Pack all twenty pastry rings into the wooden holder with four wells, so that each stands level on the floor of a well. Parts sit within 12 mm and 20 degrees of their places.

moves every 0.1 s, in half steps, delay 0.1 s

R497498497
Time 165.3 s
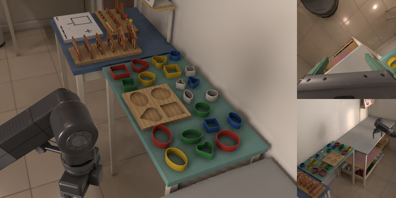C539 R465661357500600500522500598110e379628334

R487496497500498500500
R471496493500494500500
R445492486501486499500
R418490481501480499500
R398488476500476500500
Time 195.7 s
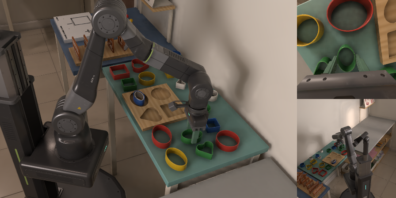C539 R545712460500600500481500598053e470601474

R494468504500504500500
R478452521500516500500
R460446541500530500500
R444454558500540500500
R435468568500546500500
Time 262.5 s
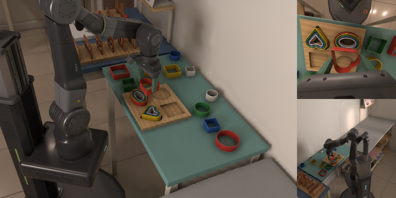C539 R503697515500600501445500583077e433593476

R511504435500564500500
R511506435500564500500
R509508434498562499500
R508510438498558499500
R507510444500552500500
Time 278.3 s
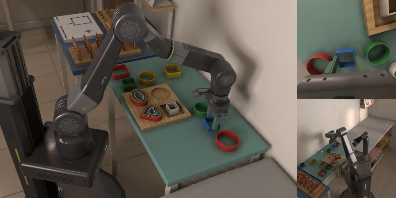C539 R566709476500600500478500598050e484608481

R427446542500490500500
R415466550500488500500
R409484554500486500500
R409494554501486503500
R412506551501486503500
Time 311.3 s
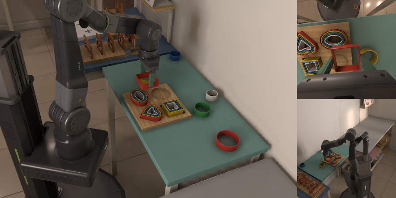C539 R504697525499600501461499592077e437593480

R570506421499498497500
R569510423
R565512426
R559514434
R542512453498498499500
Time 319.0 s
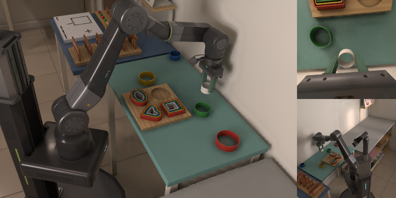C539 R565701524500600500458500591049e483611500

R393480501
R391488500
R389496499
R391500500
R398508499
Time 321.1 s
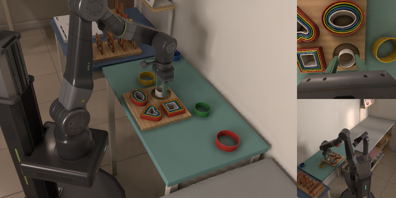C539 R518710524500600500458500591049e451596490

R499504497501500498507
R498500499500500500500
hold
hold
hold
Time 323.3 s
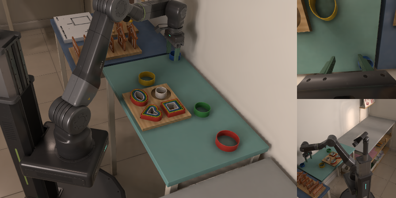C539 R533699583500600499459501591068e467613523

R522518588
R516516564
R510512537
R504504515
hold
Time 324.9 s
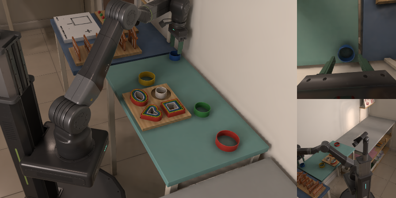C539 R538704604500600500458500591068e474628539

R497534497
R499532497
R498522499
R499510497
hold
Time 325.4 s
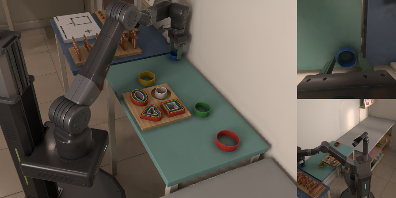C539 R538712604500600500459500591068e475629540

hold
R498498499500500500482
hold
hold
hold
hold
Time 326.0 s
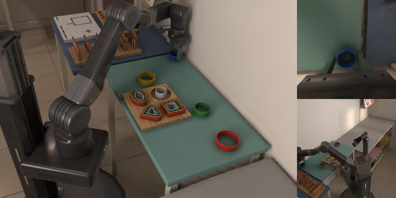C539 R538712604500600500458500591058e475630540

hold
hold
R499498497500500500490
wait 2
R498498499
R498496499
R498482499
R497464492
R490450463
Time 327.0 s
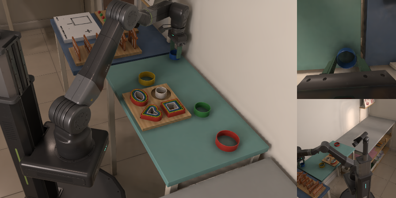C539 R538711604500600500458500591058e475629540

R480446430
R475454408
R472468400
R470480395
R471484393
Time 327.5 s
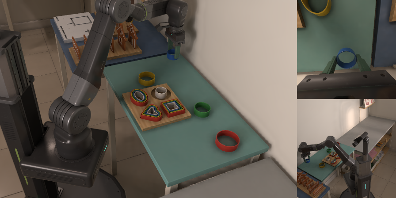C539 R533699583500600500458500591058e468614525

R471490393500500500500
R471494393
R470496390
R470498390
R471502393
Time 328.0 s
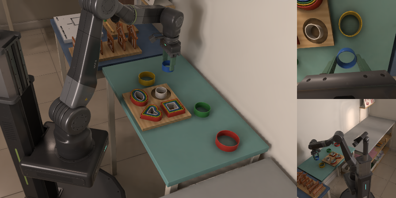C539 R525697553500600501458499591058e458601505

R470506395
R473510398
R475512408
R483512435
R489510460
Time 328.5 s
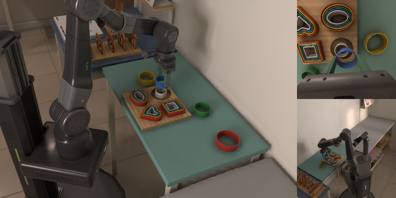C539 R518700527500600501458499591058e448596489

R495506482
hold
hold
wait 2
R501506498
R501514498
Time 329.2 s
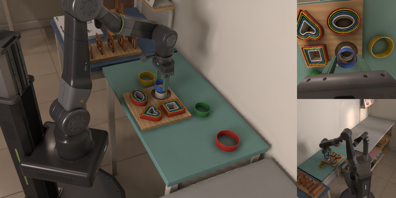C539 R517701523500600500458500591058e447595487

R499524497
R498528499
R498528499
R498526499
R499518497
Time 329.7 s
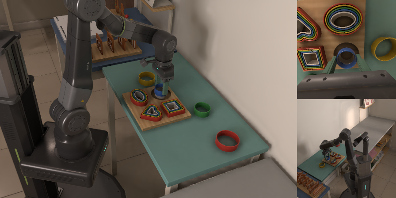C539 R517708523500600500458500591058e450596489

R501510498500500500510
R499504497500500500507
hold
hold
hold
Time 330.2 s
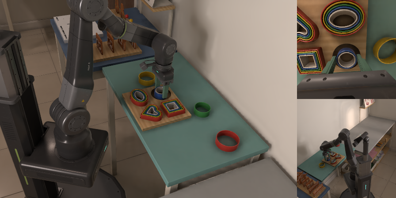C539 R517711523500600500458500591065e451596490

R500500500
hold
hold
hold
R498484499
R502466496
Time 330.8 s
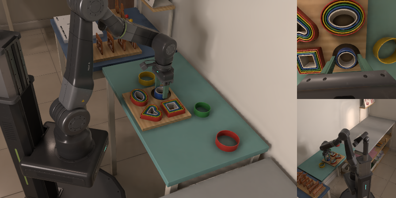C539 R518710523500600500458500591065e451596490

R517450486
R537446475500500500512
R559458465
R575476454
R583492449
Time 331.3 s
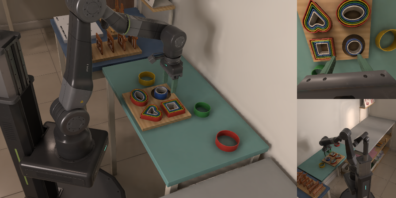C539 R528699518500600500458500591065e451596487

R583498449
R583504449
R581508450
R576516452
R567520457
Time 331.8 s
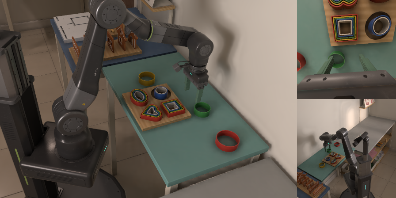C539 R551700505499600500458500591077e467601489

R546520470
R525516483
R510508493
hold
R498498499
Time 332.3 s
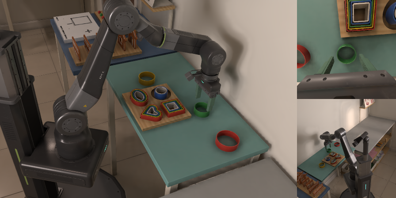C539 R560704499500600500458500591077e477605488

hold
R498500499
R498512499
R498524499
R496532498
R496530498
R498520499
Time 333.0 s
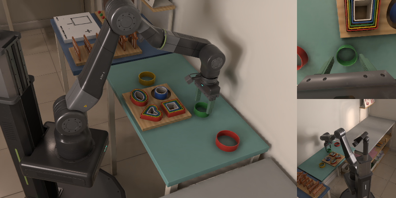C539 R560709499500600500458500591077e479606489

R498512499
hold
hold
R498498499500500500482
hold
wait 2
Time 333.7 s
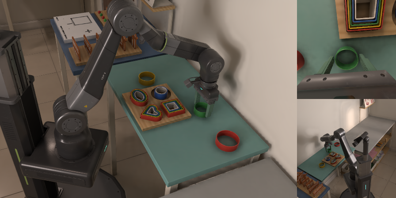C539 R560712499500600500458500591077e480607490

hold
hold
hold
hold
R498484499501500498490
R495466502
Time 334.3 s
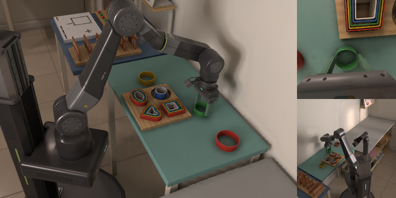C539 R560712499500600500458500591067e480607490

R475448511
R455440524
R436448535
R426464544
R419480545
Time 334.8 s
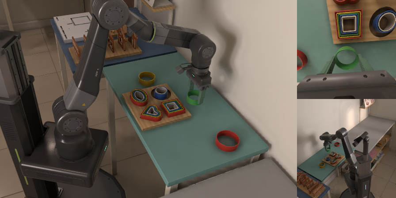C539 R549699505501600500458500591067e469601488

R416488546
R415494548
R417500549
R422508544
R430514539
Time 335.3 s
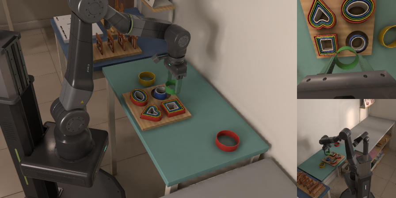C539 R527698518501600500458501591067e452596487

R451516527
R469514515
R486508507
hold
hold
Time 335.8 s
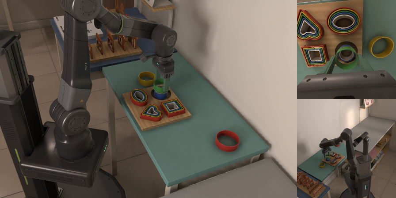C539 R517701524501600500458500591067e447595487

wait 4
R500500500
hold
hold
hold
R499506497
R499516497
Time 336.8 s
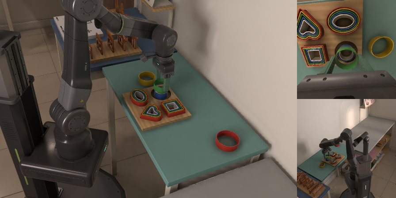C539 R518701524500600500458500591067e447595487

R501524498
R501528498
R499528497
R498526499
R498520499
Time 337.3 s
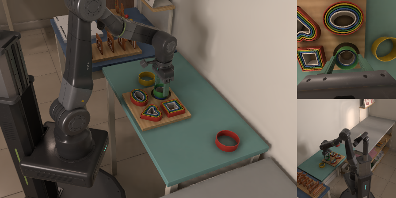C539 R518708523500600500458500591067e450596489

R499512497500500500510
R499504497500500500507
hold
hold
hold
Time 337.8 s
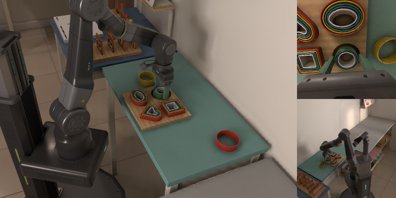C539 R518711523500600500458500591074e451596491

hold
R498482499
R497462503
R486444522
R473440547500500500512
R459458574
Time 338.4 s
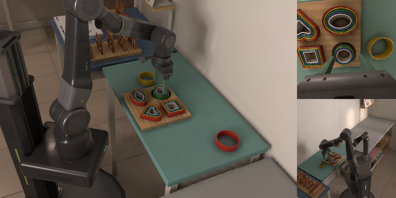C539 R516702527500600500458500591074e448595488

R451486587
R450510589
R455522578
R467524555
R482522531
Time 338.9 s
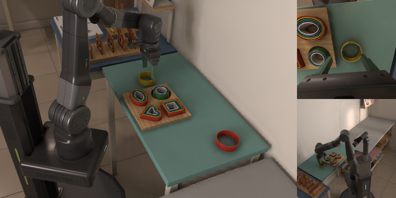C539 R503701549501600499458501591086e444596494

R493512510
R497504501
hold
hold
R501514498
R502528496
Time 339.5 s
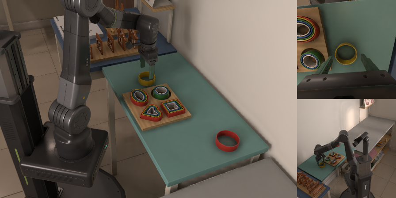C539 R502704551500600500458500591086e445596496

R500534496
R499530497
R499522497
R501512498
R501504498
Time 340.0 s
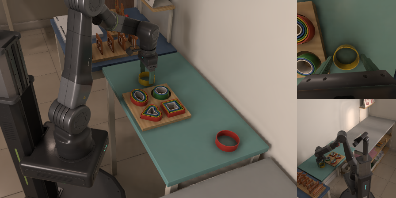C539 R502711551500600500458500591086e448598500

hold
R498500499500500500482
hold
hold
hold
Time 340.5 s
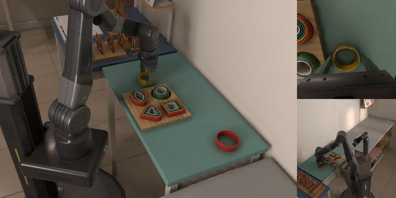C539 R502713551500600500458500591086e448598501

hold
hold
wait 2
R501482498
R502462495
R512442473
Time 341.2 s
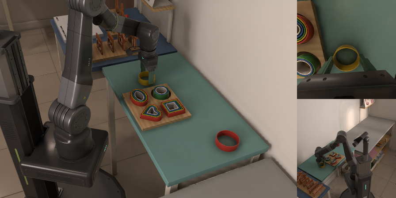C539 R502711551500600500458500591076e448598500

R524432450
R539446427
R548470412
R548494410
R543510416
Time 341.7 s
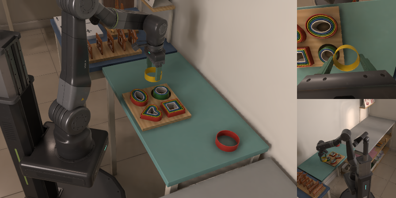C539 R510698537500600500458500591076e444595489

R532518442
R517518466
R506512485
R501504494500500500500
hold
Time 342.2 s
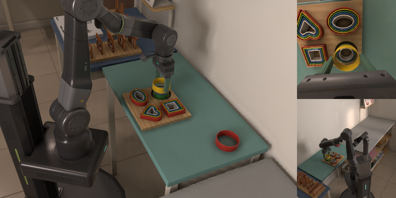C539 R518701524500600500458500591076e447595487

hold
R500508500
R500516500
R500524500
R500528500
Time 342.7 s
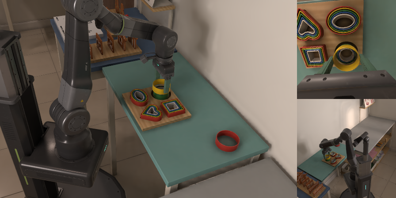C539 R518703523500600500458500591076e448595488

R498530499
R499526497
R499518497
R498510499500500500510
R498504499500500500507
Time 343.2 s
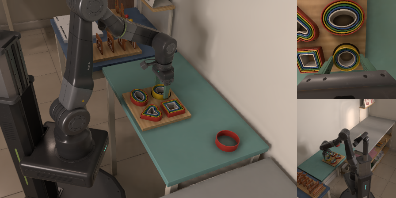C539 R518710524500600500458500591076e451596490

hold
hold
hold
hold
hold
